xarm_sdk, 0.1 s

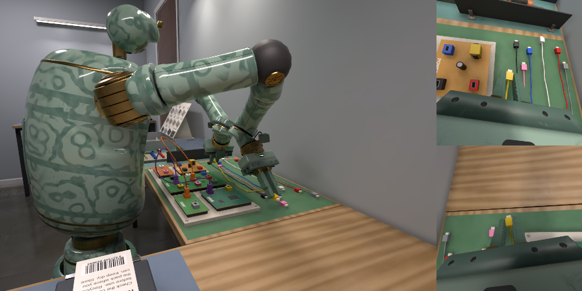R 468 -286 855, 11 -65 -75, -98 -17 0, 15. L 469 121 855, 11 68 -72, 99 -15 0, 15. Base. Camera 47 -824 1121, 41 89 -20, 91 -42 1
right.set_servo_cartesian([468.1, -285.9, 854.8, 179.8, -41.0, -79.9])
right.set_gripper_position(115)
left.set_servo_cartesian([468.9, 120.9, 855.1, 179.7, -43.6, 81.4])
left.set_gripper_position(115)
base.move(0.0, 0.0, 0.0)

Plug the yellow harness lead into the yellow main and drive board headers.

right.set_servo_cartesian([468.6, -276.3, 889.3, 179.7, -30.9, -69.6])
right.set_gripper_position(0)
left.set_servo_cartesian([463.8, 109.9, 890.5, 179.9, -35.1, 73.5])
left.set_gripper_position(0)
base.move(-0.2, 0.0, 0.0)
